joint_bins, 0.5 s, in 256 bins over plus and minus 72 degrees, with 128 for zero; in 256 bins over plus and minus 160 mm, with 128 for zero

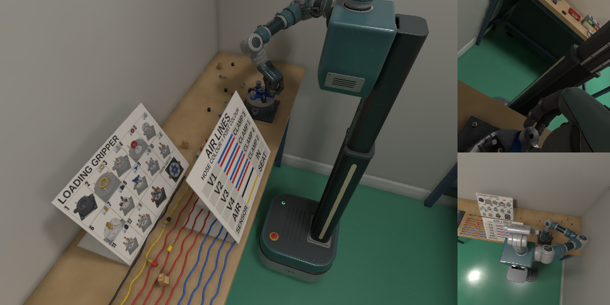R joints 57 58 -84 118 97 -93 -114, 286 -182 117, 1 0 -100, -99 11 -1, 16, tips 14 33 123, 25 64 125, 6 64 124, -10 40 59, -21 39 54. Torso joints 812. Base. Camera 95 901 884, 23 -64 -73, -94 -34 0

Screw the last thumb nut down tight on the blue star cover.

120 143 135 131 135 153 155 0 129 128 128 128 128 128 128 128 128 128 129 126 128 129 127 128 128 128 128
